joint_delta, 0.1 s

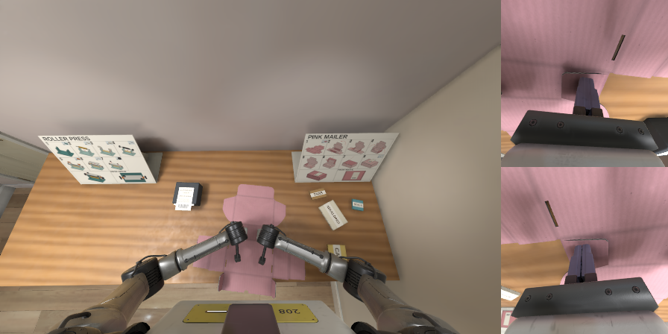R joints 3 23 -68 99 11 -84 73, 199 -84 22, -1 -9 -100, 11 99 -9, 0. L joints 4 21 -67 97 9 -84 60, 215 70 23, 1 8 -100, 10 99 9, 0. Torso joints 684. Base. Head 0 69. Camera 216 0 907, 36 0 -93, 0 -100 0

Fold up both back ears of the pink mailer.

R495547506562526527501505 L499544510558544521494500 B500500500
